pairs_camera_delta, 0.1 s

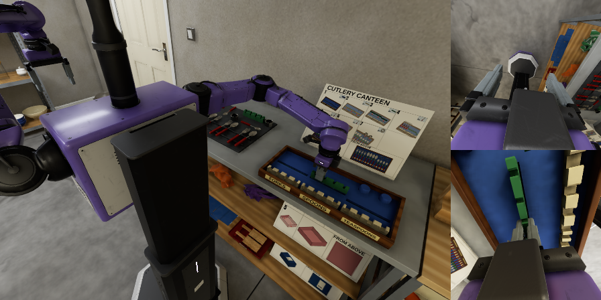R 371 100 846, 7 76 65, -66 52 -54, 11. L -626 -245 803, -3 80 60, 67 -43 60, 94. Base. Camera 1486, 3 -80 -60

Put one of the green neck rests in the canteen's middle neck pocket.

R: position x=-1 y=+5 z=+4 rotation rx=-0.1 ry=+0.1 rz=-0.1 grip=-11 | L: position x=+0 y=+0 z=+0 | base forward=+0 left=+0 turn_left=+0.0
